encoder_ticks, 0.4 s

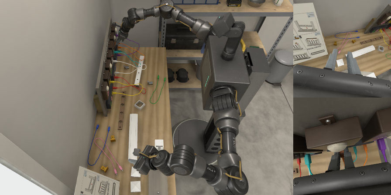R joints 103 38 -122 58 -46 11 -66, 754 -442 985, 49 4 -87, 9 -100 0, 12. L joints 148 87 -116 102 -76 16 -93, 490 544 1176, 64 -30 -71, -42 -91 0, 26. Torso joints 735. Base. Camera 400 877 2101, 5 -58 -81, -100 -9 0
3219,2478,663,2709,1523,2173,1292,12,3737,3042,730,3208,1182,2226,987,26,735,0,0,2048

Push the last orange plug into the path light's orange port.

3219,2477,664,2708,1523,2174,1291,26,3736,3041,730,3208,1183,2225,988,26,735,0,0,2048
